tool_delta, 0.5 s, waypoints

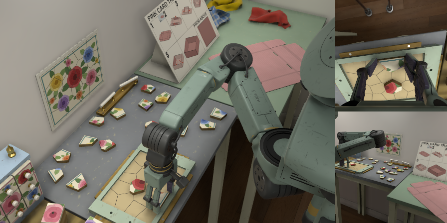R -23 941 661, 0 100 0, -60 0 -80, 70. Base. Camera 976, 0 67 74, 100 1 0

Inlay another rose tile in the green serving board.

R498500489500500500501 B500500500
